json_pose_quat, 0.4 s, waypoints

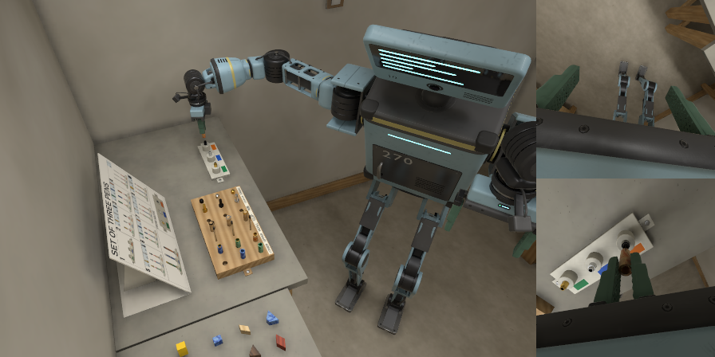R 172 -795 115, 0 0 -100, -85 -53 0, 15. L 484 193 412, 0 0 -100, 0 -100 0, 110. Base. Camera 1069 91 988, -61 -40 -68, -53 85 -2
{"right": {"position": [0.172, -0.795, 0.115], "rotation": [0.001, -0.875, 0.484, 0.001], "gripper": 0.015}, "left": {"position": [0.484, 0.193, 0.412], "rotation": [0.002, 1.000, 0.000, -0.001], "gripper": 0.110}, "base": [0.000, 0.000, 0.000]}

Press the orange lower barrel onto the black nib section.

{"right": {"position": [0.171, -0.794, 0.088], "gripper": 0.000}}
